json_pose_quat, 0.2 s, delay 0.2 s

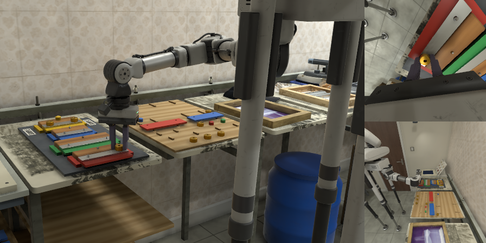R 575 233 48, 0 0 -100, 67 74 0, 25. Base. Camera -467 753 478, 78 -56 -29, -58 -82 3
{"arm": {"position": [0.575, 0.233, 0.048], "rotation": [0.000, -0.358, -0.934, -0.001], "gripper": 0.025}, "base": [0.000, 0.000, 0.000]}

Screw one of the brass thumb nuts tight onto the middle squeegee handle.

{"arm": {"position": [0.575, 0.234, 0.048], "rotation": [0.000, -0.732, -0.681, 0.000], "gripper": 0.000}}
